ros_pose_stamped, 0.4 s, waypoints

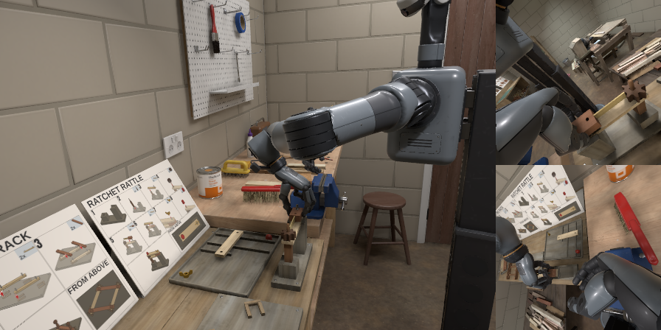R 367 31 210, -60 74 -29, 64 23 -73, 23, tips 17 27 123, 25 67 125, 6 67 124, -14 67 121. L 351 241 115, -2 1 -100, 98 22 -2, 26, tips 17 -26 123, 25 -68 124, 6 -68 124, -13 -42 56. Base. Camera -35 1103 538, 52 -81 -28, -85 -53 -5
right_pose: {position: {x: 0.3666, y: 0.0307, z: 0.2100}, orientation: {x: -0.620, y: -0.512, z: -0.007, w: 0.595}}
right_gripper: {position: 0.0233}
right_thumb: {thumb_x: 0.0171, thumb_y: 0.0270, thumb_z: 0.1234}
right_index: {index_x: 0.0253, index_y: 0.0667, index_z: 0.1245}
right_middle: {middle_x: 0.0056, middle_y: 0.0669, middle_z: 0.1244}
right_ring: {ring_x: -0.0144, ring_y: 0.0670, ring_z: 0.1211}
left_pose: {position: {x: 0.3508, y: 0.2411, z: 0.1146}, orientation: {x: -0.626, y: -0.780, z: 0.001, w: 0.012}}
left_gripper: {position: 0.0259}
left_thumb: {thumb_x: 0.0166, thumb_y: -0.0258, thumb_z: 0.1231}
left_index: {index_x: 0.0255, index_y: -0.0683, index_z: 0.1245}
left_middle: {middle_x: 0.0056, middle_y: -0.0680, middle_z: 0.1243}
left_ring: {ring_x: -0.0135, ring_y: -0.0421, ring_z: 0.0564}
base: {forward: 0.0000, left: 0.0000, turn_left: 0.000}

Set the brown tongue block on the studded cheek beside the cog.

right_pose: {position: {x: 0.3661, y: 0.0303, z: 0.2106}, orientation: {x: -0.621, y: -0.512, z: -0.009, w: 0.593}}
right_gripper: {position: 0.0230}
right_thumb: {thumb_x: 0.0171, thumb_y: 0.0277, thumb_z: 0.1234}
right_index: {index_x: 0.0250, index_y: 0.0670, index_z: 0.1246}
right_middle: {middle_x: 0.0056, middle_y: 0.0670, middle_z: 0.1244}
right_ring: {ring_x: -0.0148, ring_y: 0.0676, ring_z: 0.1212}
left_pose: {position: {x: 0.3503, y: 0.2410, z: 0.1077}, orientation: {x: -0.626, y: -0.779, z: 0.001, w: 0.012}}
left_gripper: {position: 0.0110}
left_thumb: {thumb_x: 0.0176, thumb_y: -0.0338, thumb_z: 0.1212}
left_index: {index_x: 0.0255, index_y: -0.0643, index_z: 0.1235}
left_middle: {middle_x: 0.0056, middle_y: -0.0640, middle_z: 0.1233}
left_ring: {ring_x: -0.0134, ring_y: -0.0421, ring_z: 0.0563}
base: {forward: -0.0001, left: 0.0000, turn_left: 0.001}
